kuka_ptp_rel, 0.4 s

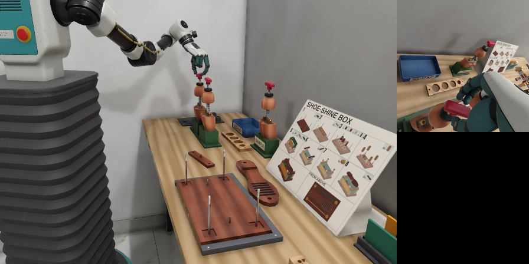R joints 53 13 53 -31 -112 92, 536 -454 306, -1 0 -100, -40 -92 0, 30, tips 15 24 124, 24 68 125, 6 69 125, -10 40 64, -22 39 58. Torso joints 453. Base. Camera -978 -707 536, 93 16 -33, 17 -99 -1

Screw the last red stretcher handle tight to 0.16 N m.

PTP_REL {A1 -9.64, A2 2.53, A3 20.53, A4 5.30, A5 6.47, A6 -25.88}
SET_middle({middle_x 0.0, middle_y -1.1, middle_z 0.0})
SET_ring({ring_x 0.0, ring_y 0.0, ring_z 1.2})
